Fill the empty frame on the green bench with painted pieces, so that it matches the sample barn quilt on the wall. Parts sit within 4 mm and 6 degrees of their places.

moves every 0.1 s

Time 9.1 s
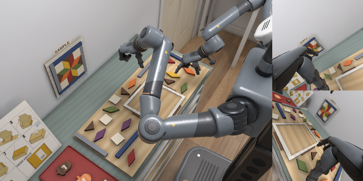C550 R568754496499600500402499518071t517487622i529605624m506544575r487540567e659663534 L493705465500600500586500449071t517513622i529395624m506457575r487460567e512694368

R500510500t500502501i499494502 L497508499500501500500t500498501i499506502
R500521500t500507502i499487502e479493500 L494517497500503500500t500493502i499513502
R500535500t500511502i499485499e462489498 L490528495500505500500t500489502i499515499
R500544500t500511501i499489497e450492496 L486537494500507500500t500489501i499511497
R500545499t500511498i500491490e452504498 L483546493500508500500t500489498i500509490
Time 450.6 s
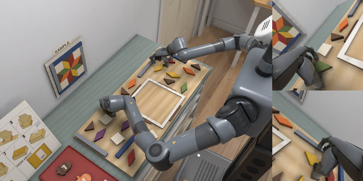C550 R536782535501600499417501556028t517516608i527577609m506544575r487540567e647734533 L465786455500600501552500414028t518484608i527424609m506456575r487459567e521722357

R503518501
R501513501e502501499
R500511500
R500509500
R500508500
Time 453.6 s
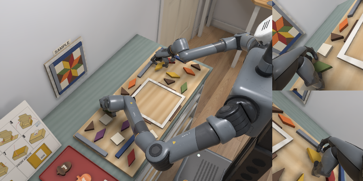C550 R536780534500600501414500550017t517522608i526568609m506544569r487540561e648733533 L465786455500600501552500414028t518484608i527424609m506456575r487459567e521722357

R493481480500481500500t501507497i500492497m500500497r500501498
R490488473500474499500
R487494468500468499500m500500497r500501498
R486498465500465500500
R486500463499464500500
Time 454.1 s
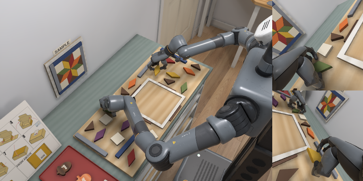C550 R530776518500600502400500498017t517523608i526568609m506544565r487541558e643727537 L465786455500600501552500414028t518484608i527424609m506456575r487459567e521722357

R486500463499463500500t501507498m500501499r500501498
R485500463499463500500
R485500463499464499500
R485500463499464499500
R485500463499463500500
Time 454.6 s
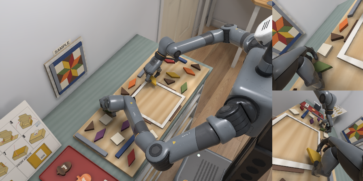C550 R521776498501600501423501436018t517523608i526568609m506545564r486542556e627723537 L465786455500600501552500414028t518484608i527424609m506456575r487459567e521722357

R485499463499463500500
R486500463499464500500
R486503464499464500500
R486506465499465500500
R487506469499469500500
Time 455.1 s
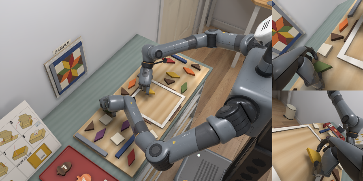C550 R514777479501600499480499402018t517523608i526568609m506545564r486542556e603723527 L465786455500600501552500414028t518484608i527424609m506456575r487459567e521722357

R490506476500476500500
R494505485500485500500
R497504492500492500500
R499502497500496500500
R500501499
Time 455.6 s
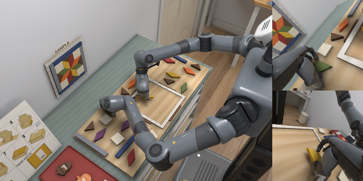C550 R511779473502600499501499400018t517523608i526568609m506545564r486542556e592723518 L465786455500600501552500414028t518484608i527424609m506456575r487459567e521722357

hold
hold
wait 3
R502500499
R503500497501500499500
R503501496501499498500
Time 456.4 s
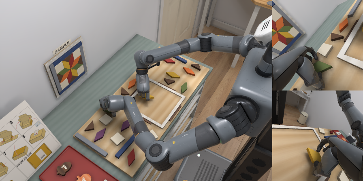C550 R512780472502600500501500400018t517523608i526568609m506545564r486542556e592723519 L465786455500600501552500414028t518484608i527424609m506456575r487459567e521722357

R503503495501499498500
R502509497
R501513499
R501511500 L500500500
R501507500
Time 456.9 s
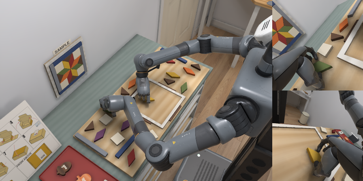C550 R513784471504600501502501400018t517523608i526568609m506545564r486542556e592724517 L465786455500600501552500414028t518484608i527424609m506456575r487459567e521722357

R500503500
hold
hold
Rt501506498i500493498 Lt500497500i500502500
Rt500502499i500498499 Lt500495500i500505500
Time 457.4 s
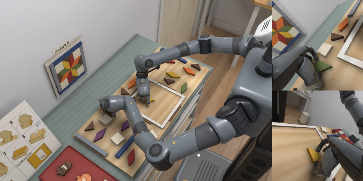C550 R513785471504600501502501400018t517523608i526568610m506545564r486542556e592725517 L465786455500600501552500414026t518483607i527425609m506456575r487459567e521722357

Rt500499500i500501500
Rt500498500i500502500 Lt500496500i500505500
Rt500497500i500502500 Li500505500
Ri500504500m500499504r500499503 Lt500498500i500504500
Rm500499507r500499505 Lt500502500i500500501
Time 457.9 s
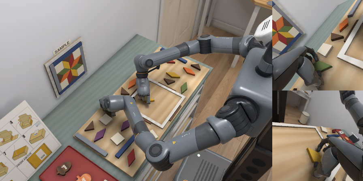C550 R513785471504600501502501400022t517520608i526572610m506544566r487542558e592725517 L465786455500600501552501414018t518479608i526431609m506456575r487459567e521722357

Rm500499507r500499505 Lt500499499i500502499m500500499r500500499
Ri500500499m500500506r500499506 Lt500498499i500503499m500500497r500500497
R500495500m500500504r500499505 L500497499t500496499i500504498
R502490500t500498500i500502500m500500503r500499504 L500494499i500504499m500500497r500500497
R508488503500498500500i500503500r500500502 L500490500m500500497r500500497
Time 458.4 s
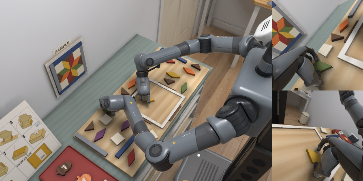C550 R513782471504600501502501400023t517519608i526573609m506544574r487540566e592724517 L465784454500600501551500414017t517478607i526431609m506456571r487459563e521722357

R516489507500495500500e510494514 L501486501500499500500t500496499i499505499m500500497
R528492512500491500500 L507482502500497500500t500495499i499507498m500500497r500500497
R538494516499488500500 L515482503500495500500m500500497
R546497519499486501500 L526486503500492500500t501494498i499508497m500500497r500499498
R551499520499484501500 L534490505500489500500
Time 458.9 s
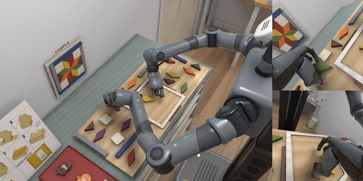C550 R532779479502600501522500402025t517518608i527575609m506544575r487540566e603723528 L473776455500600501560501420017t517477608i526432609m506456567r487459559e521720353

R553500521499483500500 L541495506500487500500t501493498m500500497r500499498
R552500521499484500500 L545499507500486500500
R552502522500484500500e537491519 L547501508500485500500e508516502
R551504521500484500500 L547501508499484500500i499508497m500499499r500499498e507517507
R544506518499486500500 L547502508499485500500e507520511
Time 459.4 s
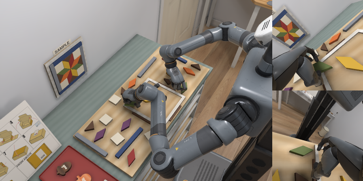C550 R559780490500600500549500413025t517518608i527575609m506544575r487540566e624720538 L497775459500600501579501439017t517478608i526432609m506456564r486458557e526728352

R535508514499489500500 L546504507500485500500e508521514
R522507509500493499500 L539505506500487500500
R512506505500496499500 L531506505499490499500
R505504502 L520506503499494499500
R502501500500499500500 L511504502500497500500
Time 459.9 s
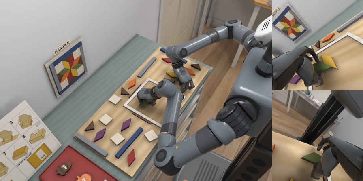C550 R568783493500600499557499418025t517518608i527575609m506544575r487540566e632718540 L513778461500600501589500455017t517478608i526432609m506455563r486457556e530738359

L505502501
hold
L500500500
hold
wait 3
L501500500500499499500
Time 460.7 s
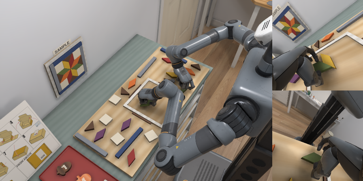C550 R568783493500600499557500418025t517518608i527575609m506544575r487540566e632718540 L514778461500600501590500455017t517478608i526432609m506455563r486457556e530738359

L502500500501499498500
L503501499502499498500
R500501500 L502503499502499498500
R501504500 L502509499
R502507499499500499500 L501513500
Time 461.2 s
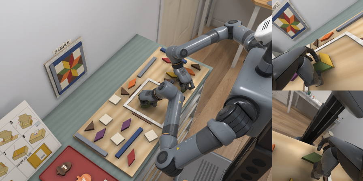C550 R568784493500600499557499418025t517518608i527575609m506544575r487540566e632719540 L516781461503600503590498457017t517478608i526432609m506455563r486457556e532740358

R501508499 L500511501
R500508500 L499507501
R500506501 L500503501
R501503500t500503499i500497500 Lt502494498i500506498
Rt500506499i499495500 L500500500t501498499i500502499
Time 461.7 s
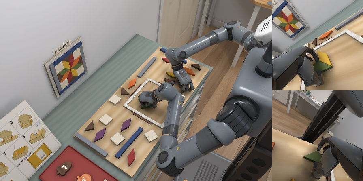C550 R568787493501600498557498418023t517519608i526574609m506544575r487540566e632720539 L515784462503600503590499457017t517478608i526432609m506455563r486457556e532741358

R500500500t500505500 Lt500501500i500499500
Ri499495500 Lt499502500
Ri499495500 L500500500t499503500i500498500
Rt500497500i500499500 Lt500502500i500496500m500501503r500501503
Rt501500499i500498499m500500499r500500499 Lm500500506r500501505
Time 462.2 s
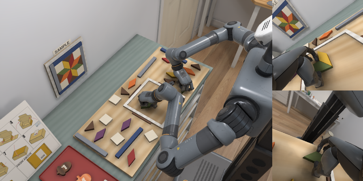C550 R568787493500600498557498418018t517521608i526569609m506544575r487540566e632720539 L515784462503600503590499457021t517480608i526429609m506456565r487458558e532741358

R500501500t501502499m500500497r500500497 Lm500500506r500501505
R500500500t501504499i500496499 L500499500m500500506r500501506
R500498500m500500497r500500497 L500495500t500499499m500500505r500501505
R501494500m500500497 L499490499t500502499i500498499m500500504r500501504
R500489500t500504499i500494498m500500497r500501498 L494489497t500508503i500492503
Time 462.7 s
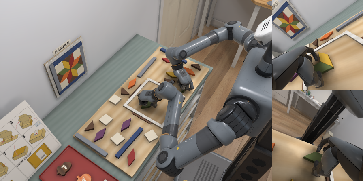C550 R568785493501600498557498418017t518523608i526569609m506544570r487540562e632720540 L515781461503600503590499457024t517481608i526426609m506456574r487460566e532740358

R499486499t500505499m500500497r500501498 L486492494t500510506i501490506r500500501
R494482496500503500500t500506498i499493497m500500497r500500497 L476495490500501501500r500500501
R488480493500506500500 L467497486499502501500e493484486
R479483489500510500500t501507498i500492497m500500497r500501497 L461499482499502500500
R471489484500515500500 L457499481500502500500
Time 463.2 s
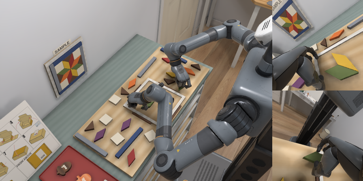C550 R562776489500600499548499412017t517523608i526568609m506544565r487542558e630718540 L499779455502600502589499455037t517490613i527417615m506456574r487460567e529734353

R465495481500518500500 L456500480500502501500
R462498480500519500500m500501499r500501499 L456500480500502501500
R461502479500520500500 L456500480500502501500
R462505479500520500500e479507490 L456500480500502501500
R467507482500517501500 L456501480499502501500
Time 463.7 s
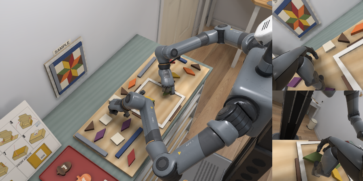C550 R542777479501600499514499401017t517523608i526568609m506545564r486543557e617722535 L475779444501600501587500451037t517490614i527417615m506456574r487460567e528727347

R474507486500514501500 L457502480499502501500e494487498
R484507491500509501500 L464503483500502501500
R491506496500505501500 L472504487
R496503499 L482504492500501501500
L490503496
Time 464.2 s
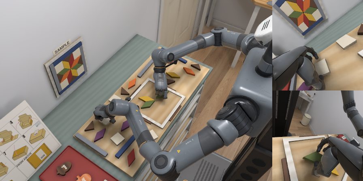C550 R535780475500600499502499400017t517523608i526568609m506545564r486543557e613724532 L459781438500600501586500448037t517490614i527417615m506456574r487460567e525723347

L497502498
hold
hold
L500500500
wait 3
R500501498501501500500
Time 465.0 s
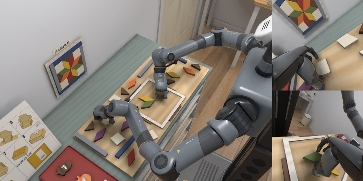C550 R535780475500600499502499400017t517523608i526568609m506545564r486543557e613724532 L459782437500600501586501448037t517490614i527417615m506456574r487460567e525723347

R499504496502502500500
R499509497 L502504501
R499513499 L502507502
R500511500 L502509502
R500506501 L501507502
